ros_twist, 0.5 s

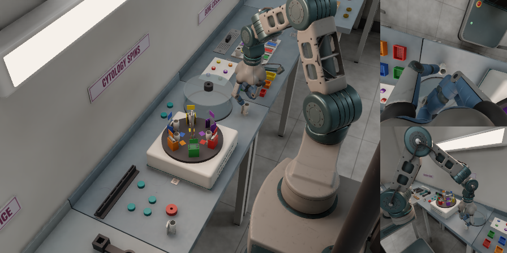R 366 -379 83, 0 1 -100, 49 87 1, 34, tips 0 -26 158, -23 0 96, 0 27 157, 16 0 128. Base. Camera 25 736 1055, 33 -64 -69, -89 -45 -1

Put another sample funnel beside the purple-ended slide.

twist: {linear: {x: -0.001, y: -0.002, z: -0.002}, angular: {x: -0.01, y: 0.00, z: -0.02}}
gripper: {position: 0.034}
thumb: {thumb_x: 0.000, thumb_y: 0.000, thumb_z: 0.000}
index: {index_x: 0.000, index_y: 0.000, index_z: 0.000}
middle: {middle_x: 0.000, middle_y: 0.000, middle_z: 0.000}
ring: {ring_x: 0.000, ring_y: 0.000, ring_z: 0.000}
cmd_vel: {linear: {x: 0.000, y: 0.000}, angular: {z: 0.000}}
